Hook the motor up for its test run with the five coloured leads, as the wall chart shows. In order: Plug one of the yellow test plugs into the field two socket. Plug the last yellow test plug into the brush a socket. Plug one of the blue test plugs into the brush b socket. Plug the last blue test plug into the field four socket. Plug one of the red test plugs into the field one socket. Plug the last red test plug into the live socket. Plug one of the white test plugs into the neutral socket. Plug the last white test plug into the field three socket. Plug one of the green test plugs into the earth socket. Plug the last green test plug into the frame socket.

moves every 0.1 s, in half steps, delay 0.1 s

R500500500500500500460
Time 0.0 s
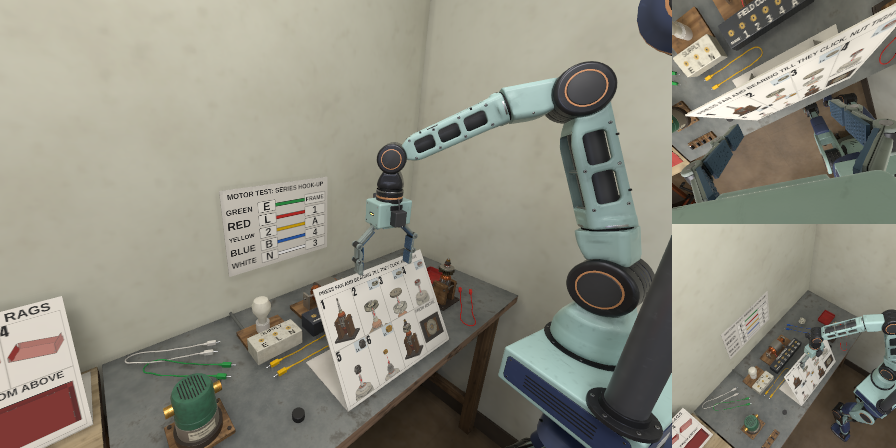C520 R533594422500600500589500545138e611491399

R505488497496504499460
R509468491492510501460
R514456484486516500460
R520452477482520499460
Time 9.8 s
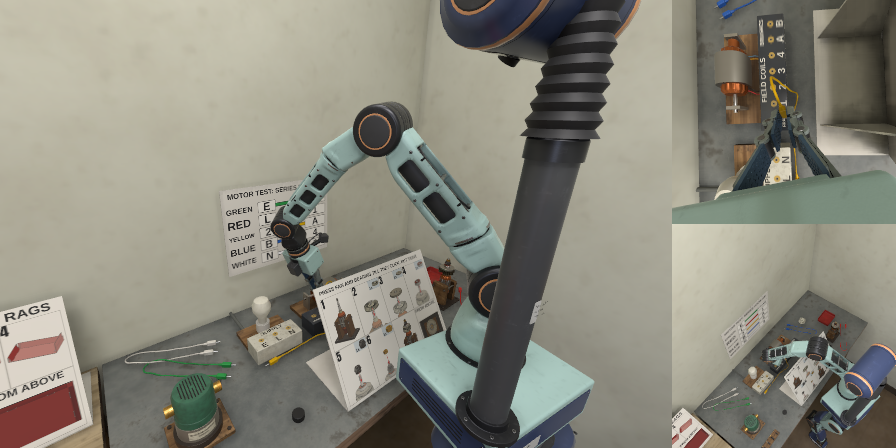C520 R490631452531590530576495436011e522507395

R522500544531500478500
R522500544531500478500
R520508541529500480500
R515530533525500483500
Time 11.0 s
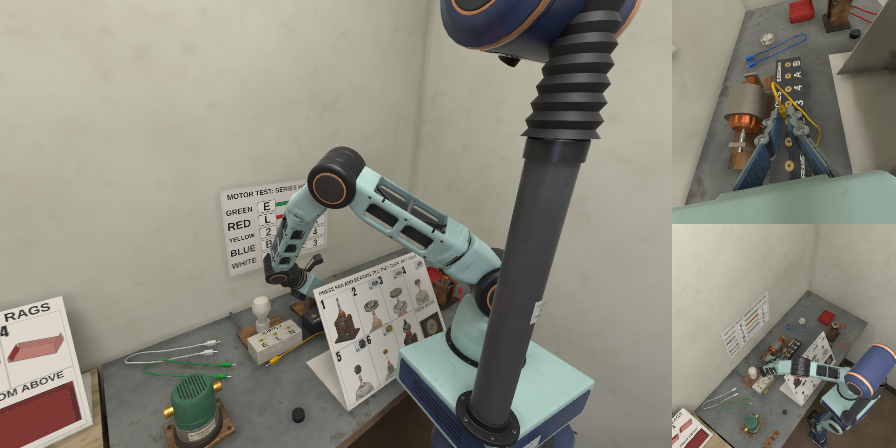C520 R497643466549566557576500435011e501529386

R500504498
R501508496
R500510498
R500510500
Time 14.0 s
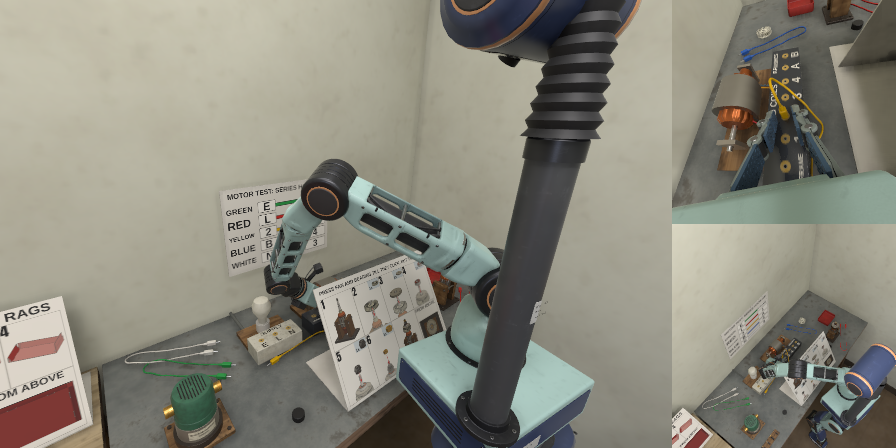C520 R497650465550565557576500435023e498534387

R467444465495502505500
R467436461488504512500
R475454466481506517500
R482482473477506521500
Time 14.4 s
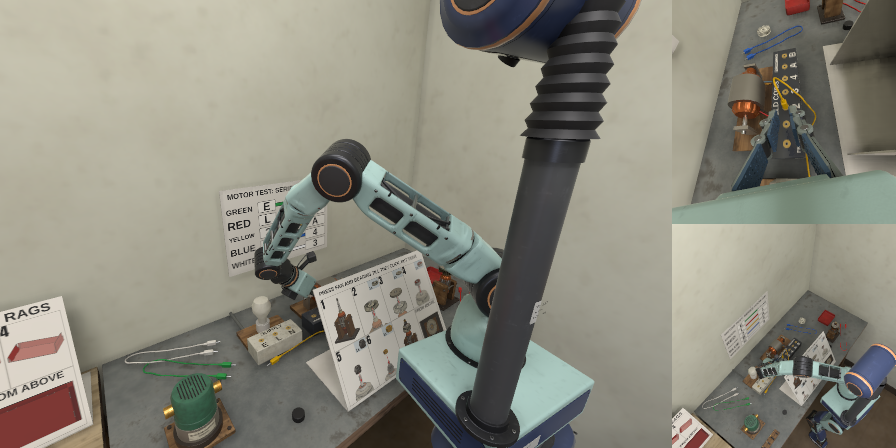C520 R489637457545574551574501433019e506522385

R487504478476506523500
R489508480476508525500
R487508476474508525500
R485506476474506525500
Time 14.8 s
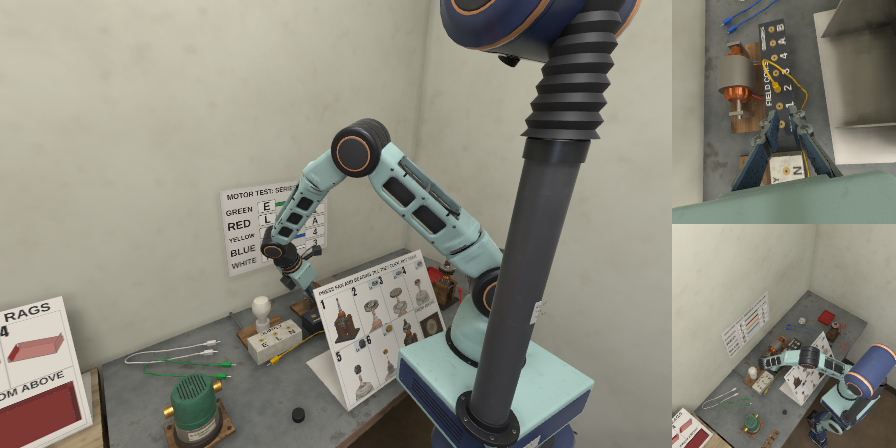C520 R487639452532588534571501429019e514514392

R484506473474508527500
R486506472476508527500
R486510474476506525500
R487516476474506525500
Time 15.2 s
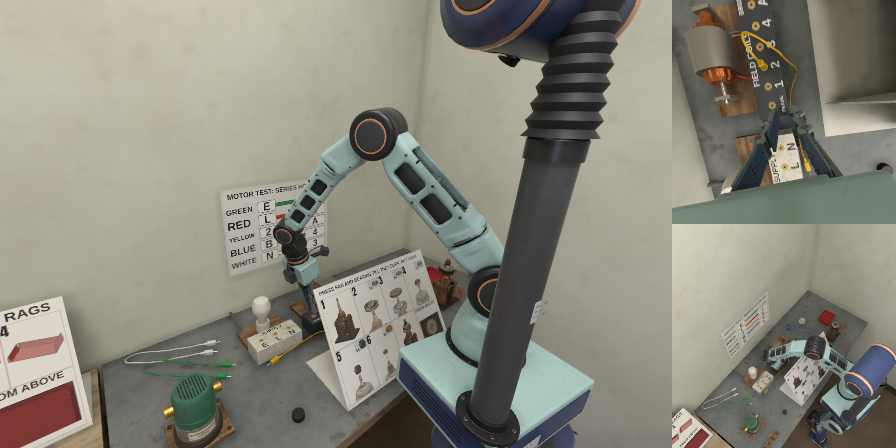C520 R483640445515598515567501425019e523509400

R487522480476506525500
R489530480479506521500
R494536487486504514500
R501540496495502507500
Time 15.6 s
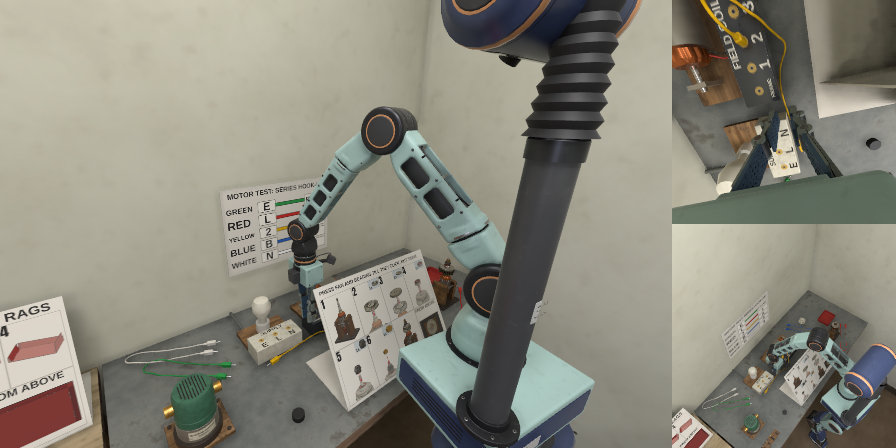C520 R481646442501600500564500423019e527509409

R502528500
hold
hold
R500500500
hold
